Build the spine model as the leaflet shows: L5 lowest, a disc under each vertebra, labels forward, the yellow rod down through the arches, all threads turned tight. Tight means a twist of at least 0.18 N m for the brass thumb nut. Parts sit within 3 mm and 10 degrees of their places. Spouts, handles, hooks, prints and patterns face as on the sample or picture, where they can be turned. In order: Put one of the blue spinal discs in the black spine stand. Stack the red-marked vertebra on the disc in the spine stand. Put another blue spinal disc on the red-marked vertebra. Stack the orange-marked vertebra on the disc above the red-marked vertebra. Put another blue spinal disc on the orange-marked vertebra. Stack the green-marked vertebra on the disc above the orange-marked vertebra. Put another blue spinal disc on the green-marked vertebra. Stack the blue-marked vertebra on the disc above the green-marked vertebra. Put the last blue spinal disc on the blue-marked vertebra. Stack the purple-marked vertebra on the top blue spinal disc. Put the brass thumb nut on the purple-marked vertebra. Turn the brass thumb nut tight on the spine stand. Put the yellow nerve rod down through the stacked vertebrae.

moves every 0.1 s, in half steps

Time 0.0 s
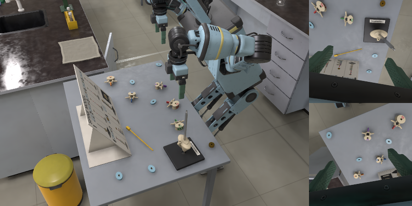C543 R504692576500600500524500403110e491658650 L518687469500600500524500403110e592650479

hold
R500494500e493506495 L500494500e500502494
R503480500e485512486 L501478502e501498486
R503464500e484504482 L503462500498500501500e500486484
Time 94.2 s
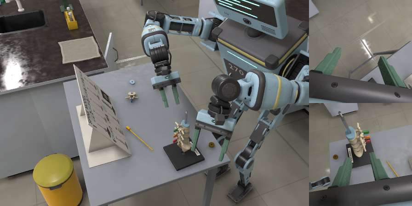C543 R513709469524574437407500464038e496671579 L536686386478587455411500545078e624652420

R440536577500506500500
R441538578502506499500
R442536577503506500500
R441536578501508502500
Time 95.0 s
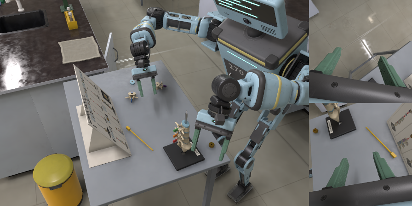C543 R488725504517574435403500474052e497683613 L536686386478586455411500545078e624652420

R446538581500508500500
R448540583502508499500
R451538583501506502500
R452540585501506502500
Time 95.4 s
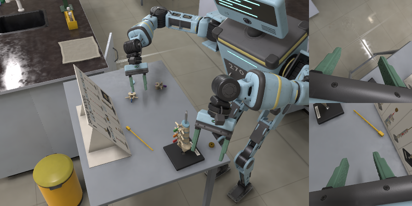C543 R476734523514574435402500479052e502688627 L536686386478587455411500545078e624652420

R453542583500508500500
R456544581500508500500
R461546577500506500500
R469546567502506499500
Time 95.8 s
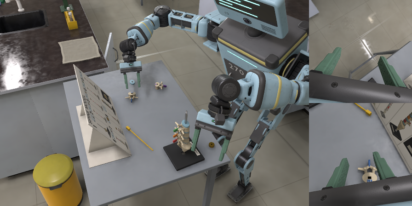C543 R467744540511574434401500484052e508691636 L536686386478587455410500545078e624652420

R477546552
R485542534501504502500
R492524515
R498508504
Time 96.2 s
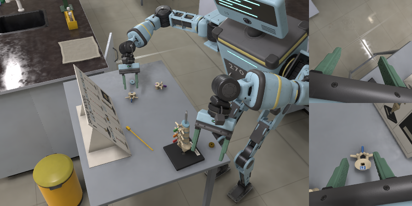C543 R464751546509575434401500486052e510693639 L536686386478587455410500545078e624652420

R500500500
R500500500
R500504500
R502520499
R503538497500498500500
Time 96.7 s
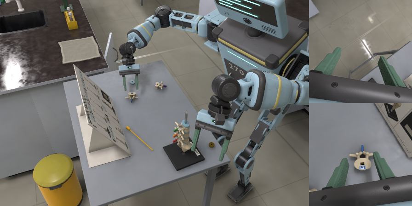C543 R464754546509575434401500486052e510693639 L536686386478587455410500545078e624652420

R502540499
R500532500
R500524500e495498494
R500518500
